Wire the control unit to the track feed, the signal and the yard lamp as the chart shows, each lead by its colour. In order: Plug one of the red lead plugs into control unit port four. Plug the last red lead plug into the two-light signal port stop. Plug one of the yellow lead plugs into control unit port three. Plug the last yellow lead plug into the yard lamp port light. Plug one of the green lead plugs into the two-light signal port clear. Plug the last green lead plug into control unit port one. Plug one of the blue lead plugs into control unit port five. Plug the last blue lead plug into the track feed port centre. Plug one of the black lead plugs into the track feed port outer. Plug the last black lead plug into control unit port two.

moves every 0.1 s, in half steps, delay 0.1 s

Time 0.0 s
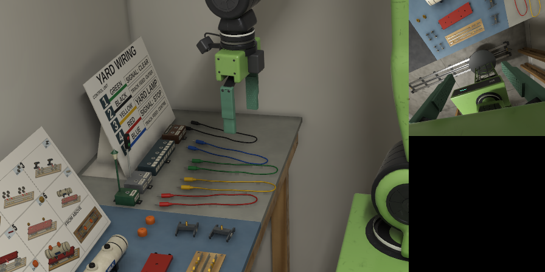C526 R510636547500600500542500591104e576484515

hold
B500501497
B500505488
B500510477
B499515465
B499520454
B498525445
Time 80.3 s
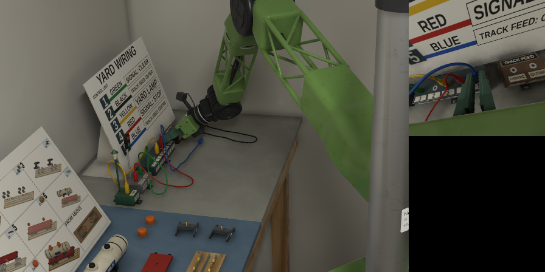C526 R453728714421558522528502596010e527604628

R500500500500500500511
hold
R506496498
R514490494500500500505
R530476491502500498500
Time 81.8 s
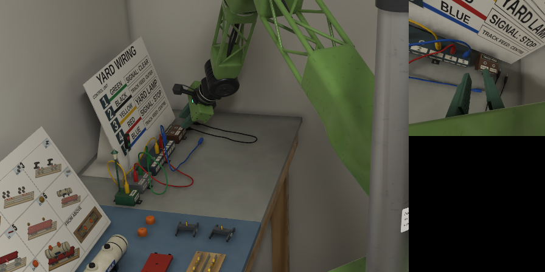C526 R470715715451575544484442580025e526579617

R518510509525474451500
R518520507521474449500
R518528509519474449500
R516528508515478454500
R512522504509482462500
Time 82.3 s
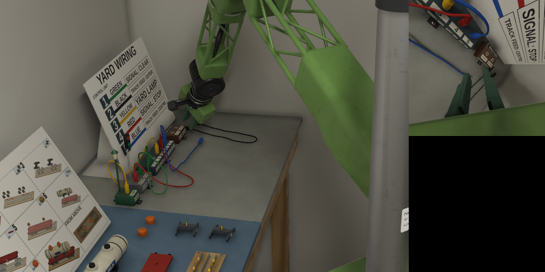C526 R475718717474582552439445557025e520579614

R512520504505484468500
R510518504503486470500
R510518504505486470500
R510518504505484466500
R514522504503480458500
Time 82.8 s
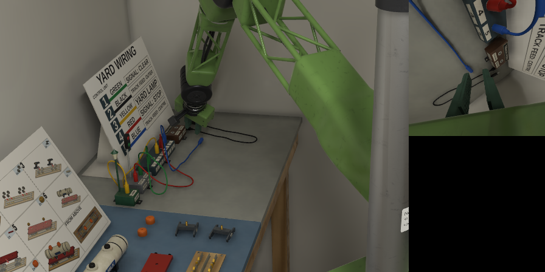C526 R478724718491583555417463543025e515583614

R516528506501478452500
R514524506501482456500
R510516504499488466500
R506506500499494480500
hold
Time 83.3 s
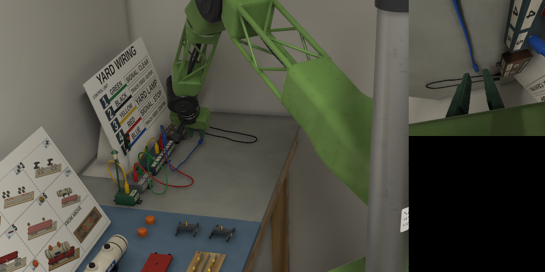C526 R482729720513582556404497527025e508591615

hold
hold
R500502502502500500497
R502510508
R504520516500502500495
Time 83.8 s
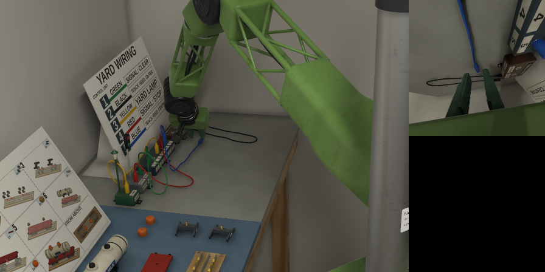C526 R482730720515581556404500526024e507592615

R507530526500502500500
R507532528
R505526520
R502512510502500500500
hold
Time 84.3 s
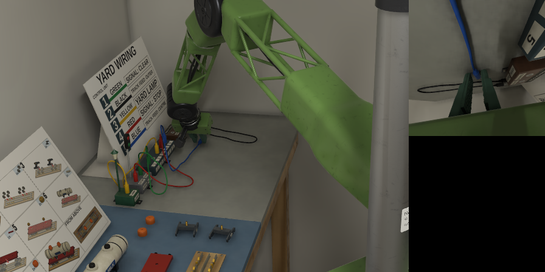C526 R484737725516581556404500527019e508600619

R500502500
hold
R500500500500500500481
hold
hold
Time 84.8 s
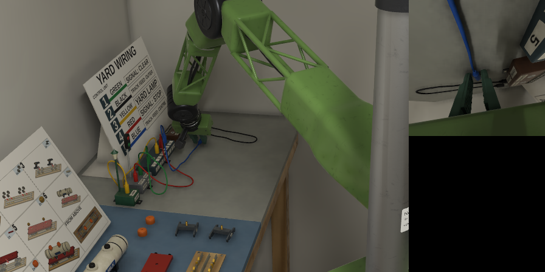C526 R484737726516581557404500527016e508601619

hold
hold
hold
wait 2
R500494500
R500484500
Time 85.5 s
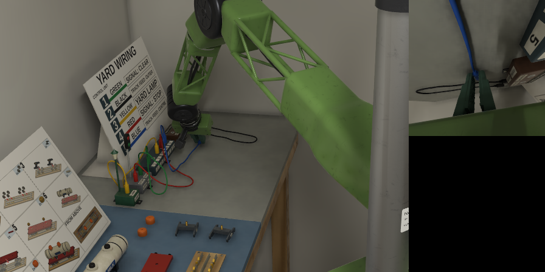C526 R484737726516581557404500527010e508601619

R498466502502504506500
R494454502504508516500
R486452504505516532500
R480460505505522546500
R478468507503526552500
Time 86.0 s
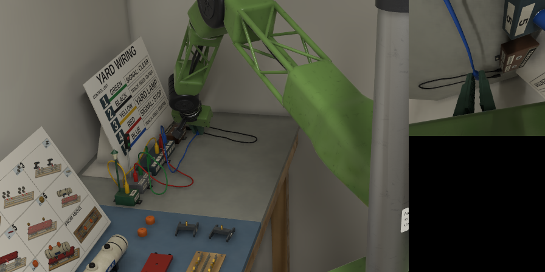C526 R482728726510581558407487534010e510593617

R480472505501524552500
R480474505499524552500
R478470505494526558500
R476468505490528560500
R480474505488524554500
